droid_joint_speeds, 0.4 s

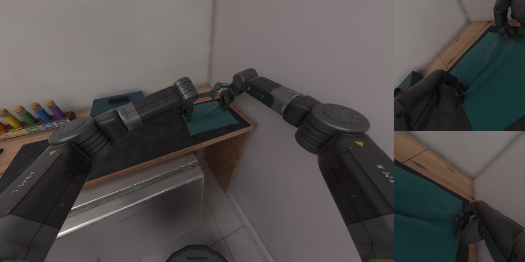R joints 100 17 -92 43 -98 54 -163, 753 -149 19, 2 0 -100, 98 20 2, 13, tips 15 33 124, 23 61 125, 6 61 125, -10 40 66, -22 39 60. L joints 92 13 -78 73 47 -86 69, 652 42 20, 0 1 -100, -98 -20 -1, 2, tips 15 -40 123, 23 -57 125, 6 -57 124, -10 -41 58, -21 -41 53. Torso joints 206. Base. Head 0 36. Camera 148 -1 414, 73 0 -68, 0 -100 0

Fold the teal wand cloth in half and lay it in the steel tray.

[0.00, 0.00, 0.00, 0.00, 0.00, 0.00, 0.00, 0.82, 0.001, -0.006, 0.000, 0.000, 0.003, 0.000, 0.003, 0.006, 0.000, 0.000, 0.000, 0.000, 0.000, 0.000, 0.000, 0.00, 0.00, 0.00, 0.00, 0.00, 0.00, 0.00, 0.95, 0.001, 0.003, 0.002, 0.001, -0.005, 0.001, -0.001, -0.002, 0.000, 0.000, 0.004, 0.009, 0.000, 0.003, 0.004, 0.000, 0.000, 0.000, 0.000, 0.00, 0.00]
